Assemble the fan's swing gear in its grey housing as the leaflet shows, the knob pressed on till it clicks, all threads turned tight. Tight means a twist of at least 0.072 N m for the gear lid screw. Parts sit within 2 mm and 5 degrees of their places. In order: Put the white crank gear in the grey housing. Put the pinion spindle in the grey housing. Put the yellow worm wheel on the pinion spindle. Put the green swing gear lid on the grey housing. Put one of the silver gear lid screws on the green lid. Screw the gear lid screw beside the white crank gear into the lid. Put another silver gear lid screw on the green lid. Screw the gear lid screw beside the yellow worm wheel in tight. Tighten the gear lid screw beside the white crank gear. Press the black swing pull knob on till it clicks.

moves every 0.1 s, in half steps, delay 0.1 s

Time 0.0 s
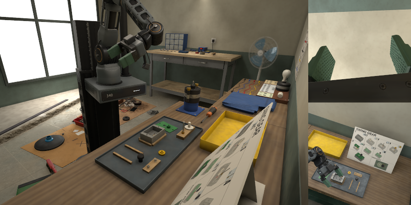C521 R463527423423547456558521421094e451458496

hold
B502500506
B506500521
B512500539
R503500500 B516501553
B518501558
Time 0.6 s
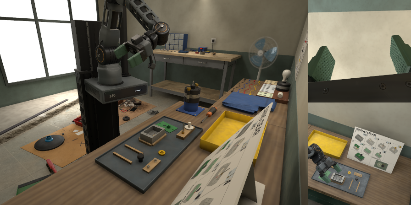C521 R476527423428547449566521428094e457458495

R501500501 B516501553
B513501541
B508500524
hold
R496500498
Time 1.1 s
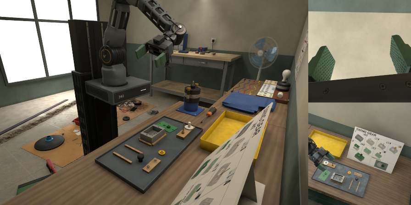C521 R493527427435547440574521437094e465458495

hold
hold
hold
hold
R507520502502506486500
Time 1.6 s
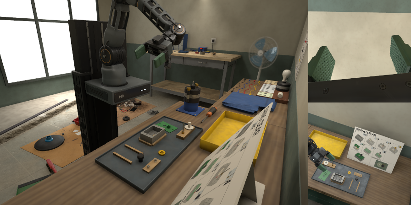C521 R492527426435547440574521437094e464458495

R515546506506512471500
R525570514508522457500
R536584518510530443460
R547588520509536438460
R553582521508542437460
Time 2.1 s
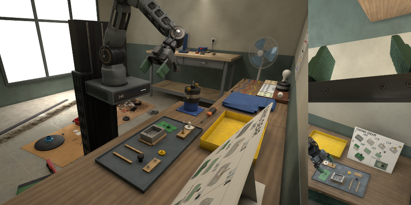C521 R500545430450576458561496421094e468460491

R557576520509546438500
R560568517509546441460
R564562512507550442460
R568556507508552444460
R568552501508554447500
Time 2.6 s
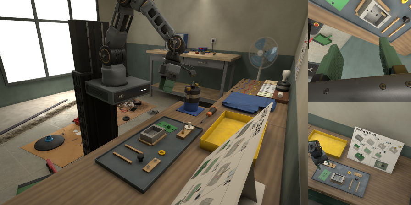C521 R517564434484597480512482402052e473463485

R568552494507558450500
R564552485506558451500
R562558479505558454500
R552570473504554459500
R541580472503546468500
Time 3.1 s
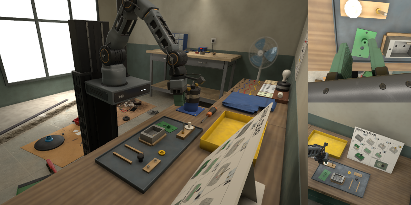C521 R533578431515598485458492410030e478469478

R524570482503528480500
R510548493501512492500
R502524499
R500508500499500498500
hold
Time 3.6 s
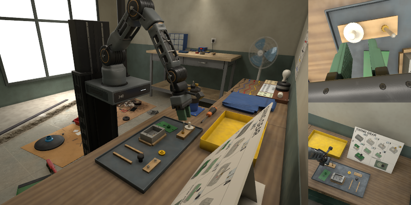C521 R537591428524596483441500419030e486478471

hold
R510506500
R521512502
R523518500
R520522497
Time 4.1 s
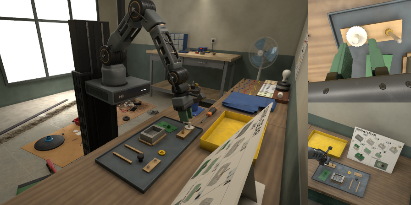C521 R541594428524596483442500419030e488480470

R512524496
R508520497
R503510498
R502504499
hold
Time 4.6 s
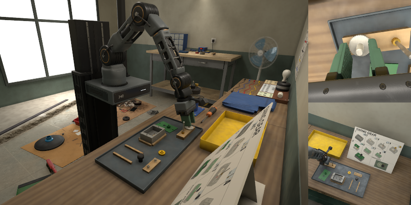C521 R543598427524596483442500419030e491483469

R500500500500500500478
hold
hold
hold
hold
hold
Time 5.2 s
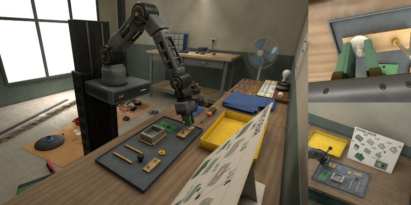C521 R543598427524596483442500419014e491484469

hold
hold
R500496500500500500496
R500480500
R496462498
R480454490
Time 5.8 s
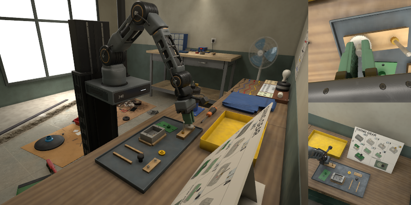C521 R543595427524596483442500419011e490482469

R462454479
R438464464
R417476452
R408488447
R409498448
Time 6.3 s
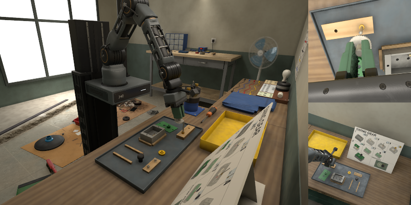C521 R527585418524596483442500419010e480475469

R410510450
R418518454
R442524466
R468524481
R487516492
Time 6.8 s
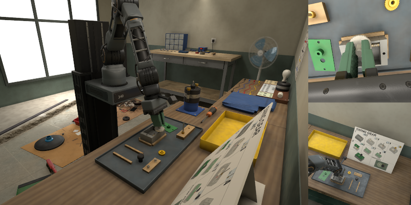C521 R507589407524596483442500419010e470475462

hold
hold
hold
R498486501
R498474504
R493482518
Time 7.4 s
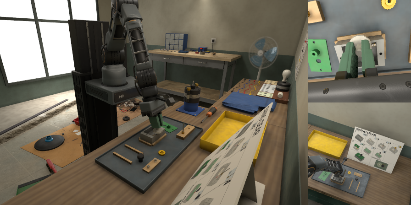C521 R506589406524596483442500419010e469475461

R487502532
R485518534
R489524528
R495516516
hold
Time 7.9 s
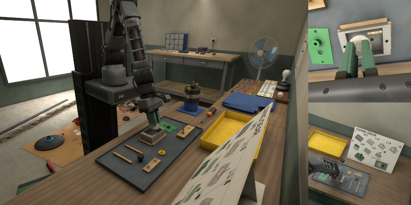C521 R503591413524596483441500419010e468473463

R500500500
hold
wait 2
R500502500
R502506499
R502510499
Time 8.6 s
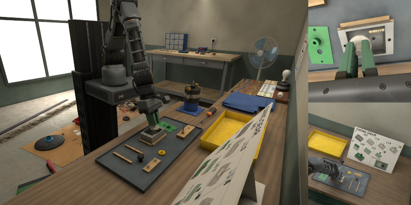C521 R503591414524596483442500419010e468473463

R500510500
R500510500
R500510500
R500510500
R500508500
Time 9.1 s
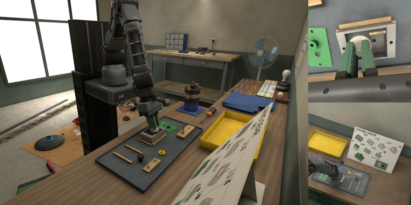C521 R503594413524596483442500419010e469475461

R500508500
R500510500
R500510500
R500510500
R500510500
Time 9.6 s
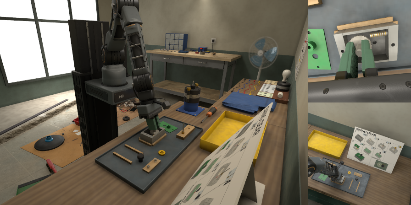C521 R503597413524596483441500419010e470476460

R500510500
R500506500
hold
hold
R500502500500500500510
R500502500500500500506
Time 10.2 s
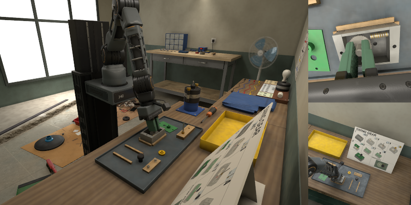C521 R503598413524596483442500419010e471477459

hold
hold
R500492500
R498474501
R508460501500504500500
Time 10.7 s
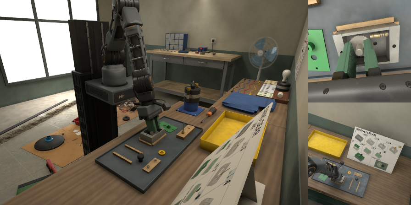C521 R503597413524596483442500419016e470477459

R528456504499508498500
R553460508499510498505
R577466510499514498500
R591474512499514498500
R596482511498514497500
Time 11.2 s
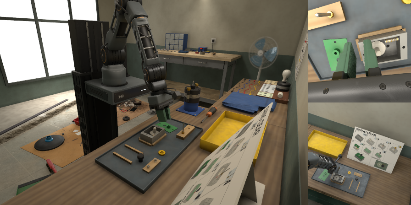C521 R519586416523595479434500425021e475473468

R580492507498514497500
R554504505499512498500
R531506502500508497500
R513504500
hold
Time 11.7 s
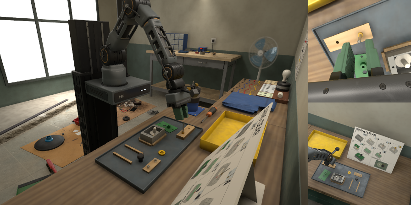C521 R532586417523594476427500431021e481476469

hold
R502514496
R504526492
R504530492
R505526494
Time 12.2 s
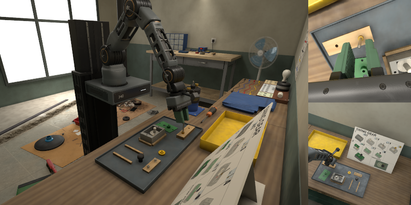C521 R533590416523594476427500431021e483479467

R504514495
R502506499
hold
R498500501500500500478
R500498500
R500498500
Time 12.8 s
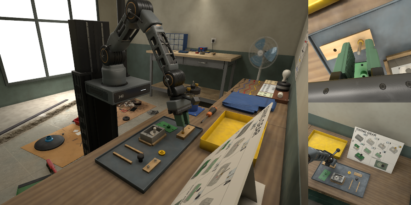C521 R533592415523594476427500431021e484480466

hold
hold
hold
R500498500
R500482500
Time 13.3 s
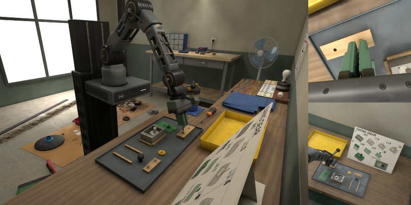C521 R533592415523594476427500431004e484480466

R497466500
R483454498
R465450494
R440458487
R417472482
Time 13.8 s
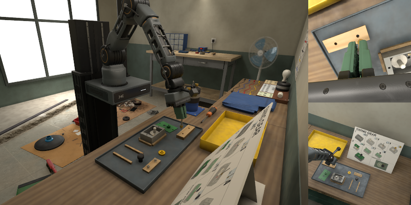C521 R530583414523594476428500431004e479474469

R406488481
R403500480
R411518481
R425534483498500501500
R453538490
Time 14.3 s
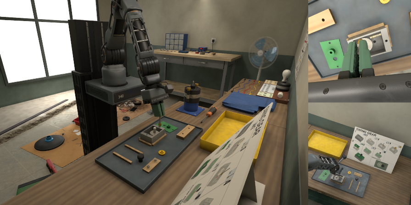C521 R506581410523594476427501431004e467469468

R478532497
R492518499
R497508500
hold
hold
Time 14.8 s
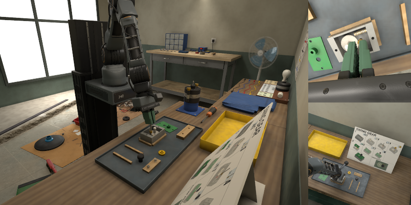C521 R499587408523594476427500431004e466472464

hold
R502502499
R502506499
R500508500
R500508500
R500510500
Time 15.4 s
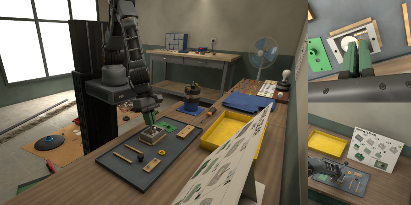C521 R499589408523594476428500431004e466472463

R502510499
R500510500
R500512500
R502500499
R500500500
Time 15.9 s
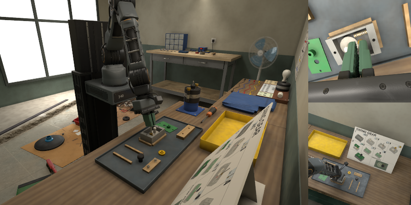C521 R499590408523594475428500431004e467473462

hold
hold
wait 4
R500500500
R500502500
R500504500
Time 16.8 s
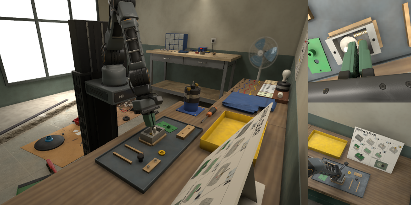C521 R499590408523594476428500431004e466473462

R500506500
R502508499
R502508499
R502506499
R502506499
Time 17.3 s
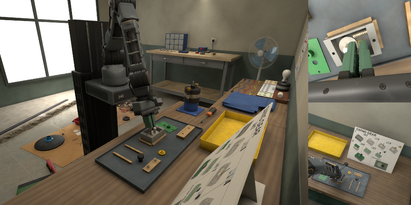C521 R499592408523594476427500431004e467474461

R502506499
hold
hold
R502500499
hold
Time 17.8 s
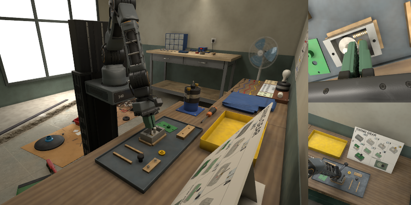C521 R499592408523594476428500431004e467474461

hold
hold
R500500500
hold
hold
hold
